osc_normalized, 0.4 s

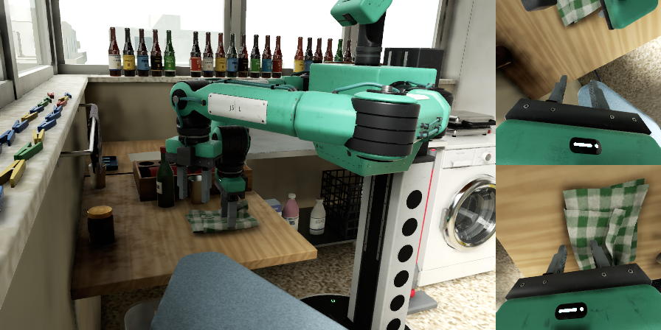R 502 65 37, 0 -5 -100, -5 -100 5, 46. L 620 166 151, 0 0 -100, -73 68 0, 43. Camera 827 925 450, -38 -88 -28, -92 39 3

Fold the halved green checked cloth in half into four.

[0.005, 0.007, -0.112, -0.010, -0.002, 0.001, 0.16, 0.000, 0.000, 0.000, 0.000, 0.000, 0.000, 0.22]
